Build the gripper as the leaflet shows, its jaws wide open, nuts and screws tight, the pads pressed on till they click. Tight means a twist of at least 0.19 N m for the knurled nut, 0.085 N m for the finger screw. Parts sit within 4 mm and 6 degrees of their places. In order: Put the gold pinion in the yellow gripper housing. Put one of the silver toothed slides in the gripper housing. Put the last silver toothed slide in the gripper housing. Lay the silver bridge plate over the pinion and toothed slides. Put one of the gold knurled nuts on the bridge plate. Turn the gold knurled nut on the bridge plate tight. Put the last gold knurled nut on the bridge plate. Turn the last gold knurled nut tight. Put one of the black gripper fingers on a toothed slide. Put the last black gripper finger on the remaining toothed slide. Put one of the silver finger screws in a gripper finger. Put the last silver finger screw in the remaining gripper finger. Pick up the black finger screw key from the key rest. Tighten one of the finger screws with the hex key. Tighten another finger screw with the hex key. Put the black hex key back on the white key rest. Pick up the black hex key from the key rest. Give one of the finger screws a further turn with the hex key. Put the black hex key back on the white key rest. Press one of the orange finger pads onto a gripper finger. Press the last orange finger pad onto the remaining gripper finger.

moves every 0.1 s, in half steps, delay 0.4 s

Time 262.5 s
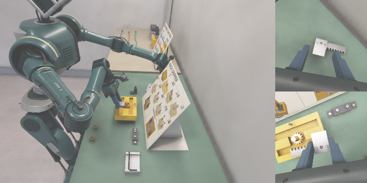C532 R484651455539592499495501400032e454610382 L562663552544583534561500421052e470610564

hold
hold
R502502502
R506506502
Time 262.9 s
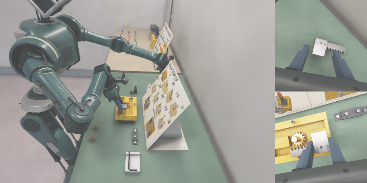C532 R486655456541591500501500400032e453612382 L562663552544583534561500421052e470610564

R506510502
R504510502
R500510502
R498510500502502500500
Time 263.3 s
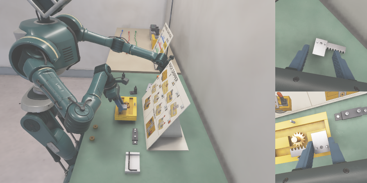C532 R486656456541591500502499400032e453612382 L562663552544583534561500421052e470610564

R498510500
R500510500
R500512500
R500512500
